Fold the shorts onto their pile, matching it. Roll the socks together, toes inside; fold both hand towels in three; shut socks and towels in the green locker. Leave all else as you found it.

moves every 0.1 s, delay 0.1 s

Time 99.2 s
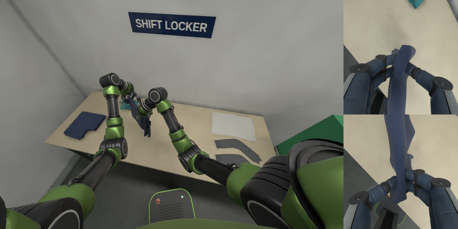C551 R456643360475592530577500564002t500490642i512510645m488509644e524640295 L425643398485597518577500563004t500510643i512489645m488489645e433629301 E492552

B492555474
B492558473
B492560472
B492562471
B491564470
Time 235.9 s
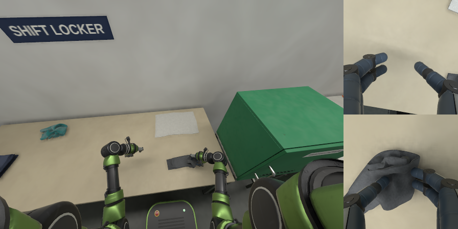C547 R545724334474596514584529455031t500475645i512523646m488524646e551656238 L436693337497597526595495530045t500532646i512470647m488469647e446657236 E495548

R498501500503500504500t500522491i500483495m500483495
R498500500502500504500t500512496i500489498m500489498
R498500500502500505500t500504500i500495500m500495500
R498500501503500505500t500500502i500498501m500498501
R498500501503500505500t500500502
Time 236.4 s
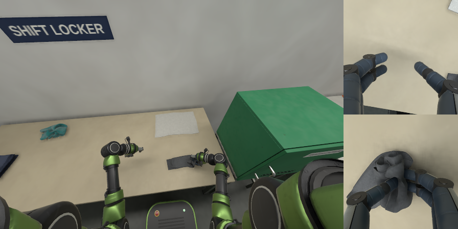C547 R544725334468593517582536456005t500490641i512511644m488512644e551656238 L436692336497597526595495530045t500532646i512470647m488469647e446657236 E495548

R498500500503500505500t500499502i500500501m500500501
R498500500503500505500t500499501
R499500500503500505500t500497502i500502501m500501501
R499500500503500504500t500495502i500504501m500503501
R499500500502500503500t500495502i500505501m500503501
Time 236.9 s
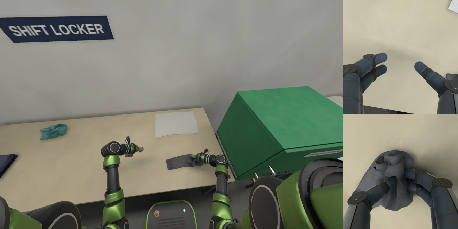C547 R544725335462590521579544457009t500487644i512513646m488514646e551656238 L436693336497597526595495530045t500532646i512470647m488469647e446657236 E495548

Rt500495502
R500500499
Rt500502499i500499500m500498499
Rt500510496i500494498m500493498
Rt500515494i500490497m500489496
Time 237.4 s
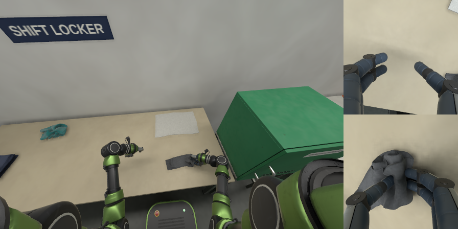C547 R543725335460589522578546458012t500485644i512514646m488514646e551656238 L436693336497597526595495530045t500532646i512470647m488469647e446657236 E495548

Rt500514494i500490496m500490496
Rt500517492i500486495m500486495
Rt500519490i500485493m500484493
Rt500519490i500484493m500483493
Rt500520489
Ri500484493
Rm500483492
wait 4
R499497499497500495500
R497494500494500491500
R496492501492500487500
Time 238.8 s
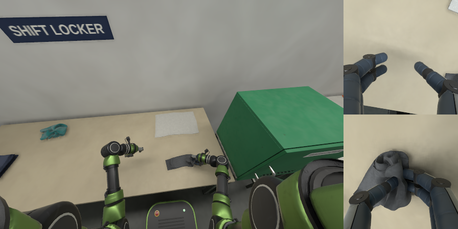C547 R543724335462590521579543457002t500491643i512509645m488511645e551656238 L436693336497597526595495530045t500532646i512470647m488469647e446657236 E495548

R496491502492500486500
R497490502492500485500
R497490501492500485500
R497491501492500485500
R496492501492499486500
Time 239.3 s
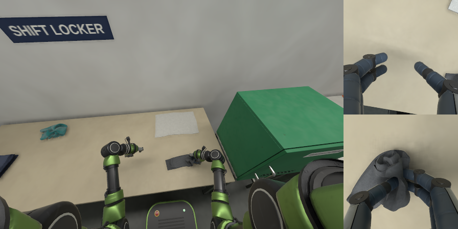C547 R542721335482598509586520453002t500491642i512510645m488511645e553657238 L436693336497597526595495530045t500532646i512470647m488469647e446657236 E495548

R496492501492499485500
R495492501493498485500
R495493501493497484500
R494494501493497485500
R494494501492497484500
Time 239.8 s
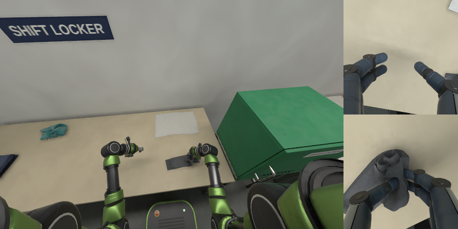C547 R541719336504600498589496455002t500492642i512510645m488511645e555657243 L436693336497597526595495530045t500532646i512470647m488469647e446657236 E495548

R494494501492497484500
R494495501492497484500
R494495501493497485500i500483492
R494495500492497485500
R495495500492497484500
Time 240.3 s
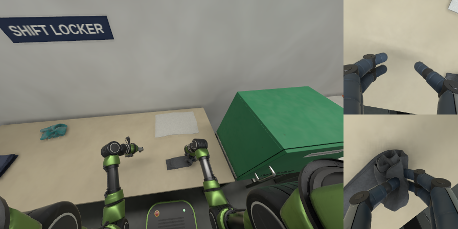C547 R539717336526596489587471460002t500492642i512511645m488511646e555657251 L436693336497597526595495530045t500532646i512470647m488469647e446657236 E495548

R494495501492497484500
R494496500493497484500
R493497500494496485500
R493498499495494485500
R494499499496493485500
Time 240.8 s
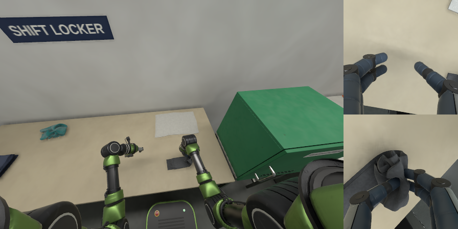C547 R537715336548586481580448468001t500493641i512511646m488512646e551656260 L436693336497597526595495530045t500532646i512470647m488469647e446657236 E495548

R493500499496493485500
R493501498496493485500
R492501499497492485500m500481491
R493501499497492485500t500517491
R493501499497492485500
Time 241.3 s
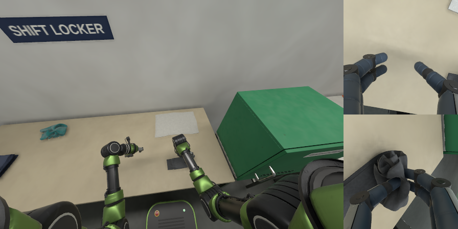C547 R535715336568572483569430480001t500493641i512511646m488512646e547655265 L436693336497597526595495530045t500532646i512470647m488469647e446657236 E495548

R493501498496493485500
R493501498496493485500
R493501498496493485500
R493501499497492485500
R494501498497492485500i500482491
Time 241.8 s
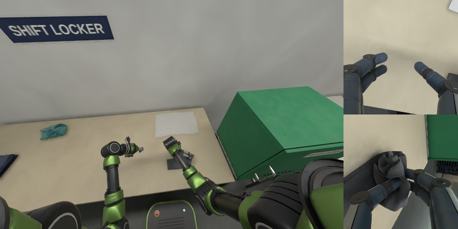C547 R532715336583554488553416490001t500493641i512511646m488512646e541654270 L436693336497597526595495530045t500532646i512470647m488469647e446657236 E495548

R494501499497493486500
R496501498497495490500
hold
hold
hold
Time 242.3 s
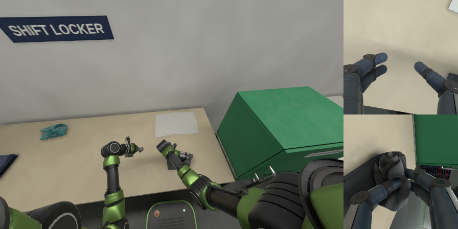C547 R530715336591540493540408497001t500494641i512511646m488512646e537652273 L436693336497597526595495530045t500532646i512470647m488469647e446657236 E495548

hold
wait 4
R499500499500497500500
R496502499500495500500
R494503498500493500500
R493504498501493500500
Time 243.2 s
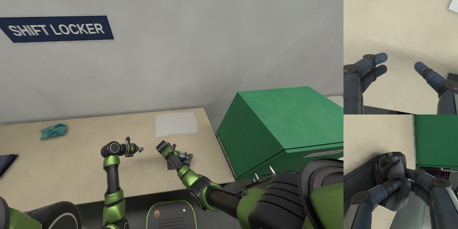C547 R529716336591540497540409499001t500494641i512511646m488512646e537652273 L436693336497597526595495530045t500532646i512470647m488469647e446657236 E495548

R494504498501493500500
R494504498500493501500
R493503498500493502500
R493503497500494504500
R492503497500495506500
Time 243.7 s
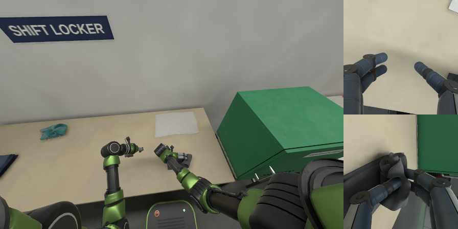C547 R526718335591542506542409503000t500494641i512511646m488512646e537653270 L436693336497597526595495530045t500532646i512470647m488469647e446657236 E495548

R492503497499495506500
R493502497499495506500
R494502497500495506500t500516492i500483492m500482491
R495502498500496506500t500514493i500484492m500483492
R496501498500498505500t500513494i500485493m500484493
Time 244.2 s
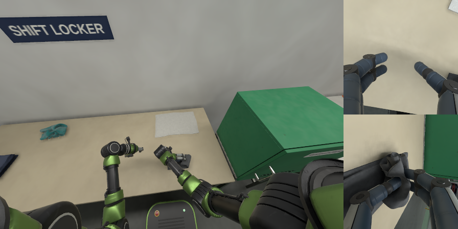C547 R523719335586550512550413506001t500494641i512511646m488512646e539654267 L436693336497597526595495530045t500532646i512470647m488469647e446657236 E495548

R497500499499499504500t500509497i500489495m500488495
R498500499499500503500t500497502i500498499m500497499
R499499499499500503500t500490504i500505501m500504500
R499499499500500504500t500488504i500507501m500506500
R499499499500500504500t500487503i500509501m500508501
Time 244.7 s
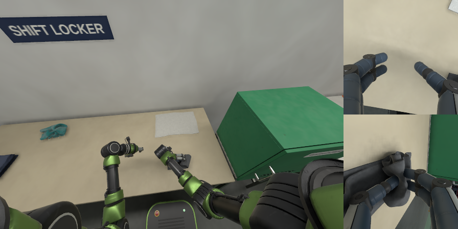C547 R522719335583554512554416508012t500485645i512515646m488515646e540654266 L436693336497597526595495530045t500532646i512470647m488469647e446657236 E495548

R499499499500500504500t500493501i500505500m500505500
R498499499500500503500t500495500i500505500m500505500
R498498499499500504500
R496498498499500506500t500497500i500504500m500504500
R494496498499500509500t500497500i500504500m500504500
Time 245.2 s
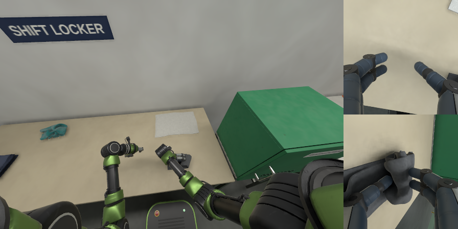C547 R520719334580559511559420508029t500476646i512522647m488522647e542655265 L436693336497597526595495530045t500532646i512470647m488469647e446657236 E495548

R493495498499500511500t500497500i500504500m500504500
R492493498499501512500t500497500i500503500m500503500
R492492498498501512500t500497500i500503500m500503500
R492491498498500512500t500497500i500503500m500503500
R494489499498500514500t500497500i500503500m500503500
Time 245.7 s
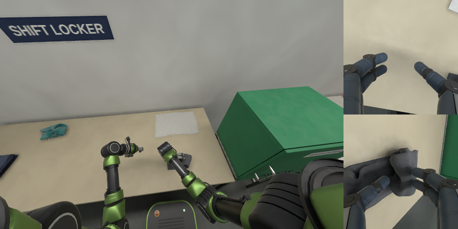C547 R517717334569572509571430510039t500472646i512527647m488527647e544656263 L436693336497597526595495530045t500532646i512470647m488469647e446657236 E495548

R496487499498500515500t500497500i500503500m500503500
R497485499498500516500t500497500i500503500m500503500
R499484499498500517500t500497500i500503500m500503500
R501484499498500517500t500497500i500503500m500503500
R503484500499500517500t500497500i500503500m500503500
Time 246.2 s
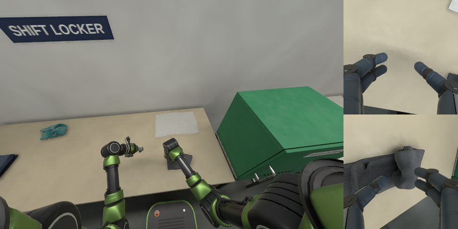C547 R515711334550586507585449512047t500467646i512532647m488532647e549656259 L436693336497597526595495530045t500532646i512470647m488469647e446657236 E495548

R505486499500500516500
R507487500503499515500t500498500i500502500m500502500
R510488499504499515500
R512488500505499514500t500498500i500502500m500502500
R513489500505499514500
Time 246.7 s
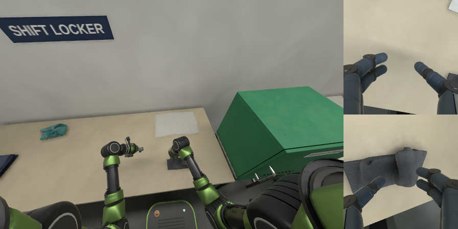C547 R517706334530595510594469512052t500464646i512534647m488534647e554657252 L436693336497597526595495530045t500532646i512470647m488469647e446657236 E495548

R513489500505498514500t500498500i500502500m500502500
R513490500505498515500
R513490500505499515500t500498500i500502500m500502500
R513490500506499515500
R513490500506499514500t500498500i500502500m500502500
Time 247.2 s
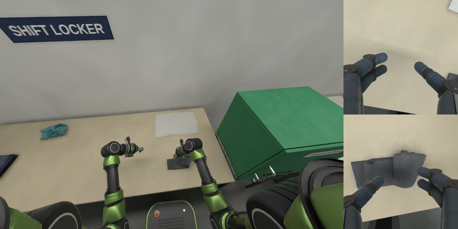C547 R522702335508598518599489512057t500462646i512536647m488536647e556657244 L436693336497597526595495530045t500532646i512470647m488469647e446657236 E495548

R513490500506499514500
R512490500505499514500
R509493500503499510500
hold
hold
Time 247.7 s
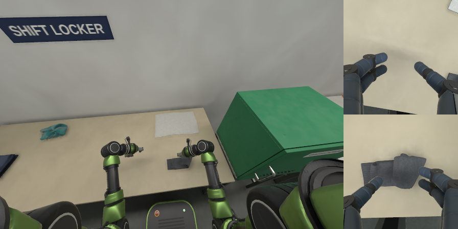C547 R526699335491597523599506513059t500461646i512537647m488538647e556657239 L436692336497597526595495530045t500532646i512470647m488469647e446657236 E495548

hold
R500499499
hold
R503504499498502502500t500502500i500498500m500498500
R507513499494504507500t500509498i500493499m500493499
R511522500489507511500t500505500i500495500m500495500
R513527500487509514500t500501500i500499500m500499500
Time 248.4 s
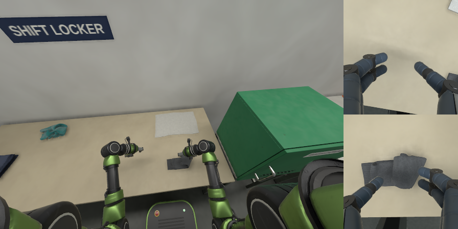C547 R527701335488597520599510511051t500466645i512534646m488534646e555657241 L436692336497597526595495530045t500532646i512470647m488469647e446657236 E495548

R513528500486510514500t500507499i500494499m500494499
R513527500486510514500t500503500i500497500m500497500
R510524499489508512500t500504500i500496500m500496500
R507521499493505508500t500509498i500493499m500493499
R504517499t500501500i500499500m500498500
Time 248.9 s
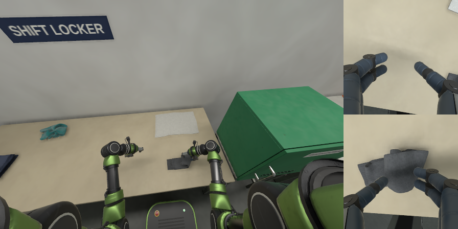C547 R531712335471596504595530494041t500471645i512529646m488529646e555657247 L436693336497597526595495530045t500532646i512470647m488469647e446657236 E495548

R502515499t500505499i500496499m500496499
R501513499t500496501i500502501m500502501
R500513499t500497501
R500512499
R500513499
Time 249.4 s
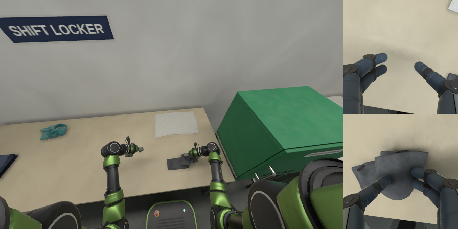C547 R532718335469595503595531493038t500472645i512527646m488527646e555657248 L436693336497597526595495530045t500532646i512470647m488469647e446657236 E495548

R500510499
hold
R500502499
hold
Rt500499500
Ri500501500
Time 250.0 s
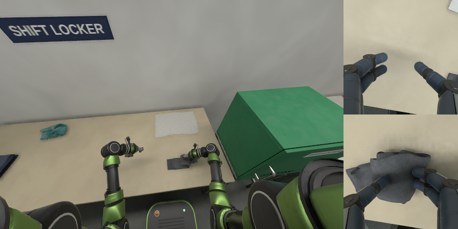C547 R532722335469595503595531493040t500471645i512528647m488527646e555657248 L436693336497597526595495530045t500532646i512470647m488469647e446657236 E495548

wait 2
R500500499
R500501499
R500502499
Rt500500501
hold
R499501500
hold
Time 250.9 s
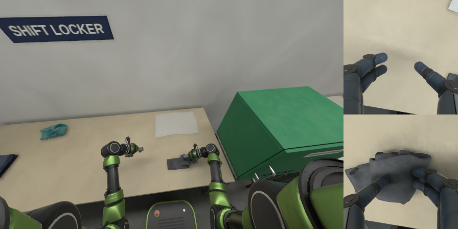C547 R532722335469595503595531493040t500470646i512528646m488527646e555657248 L436693336497597526595495530045t500532646i512470647m488469647e446657236 E495548

Rm500501500
R500501499
Rt500501499
R500502499
hold
Rm500501501
R499501499i500501501
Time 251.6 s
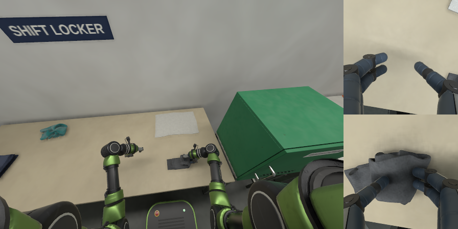C547 R532723335469595503595531493039t500471645i512527647m488528647e555657249 L436693336497597526595495530045t500532646i512470647m488469647e446657236 E495548

hold
Rt500499500
Ri500502501
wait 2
R500502499500499503500i500503501m500501500
R501502499500499505500t500498501i500504501m500502500
R501503500500499507500
R501503500500500508500t500500501i500501500m500499499
R500504499500500508500t500502500m500499500
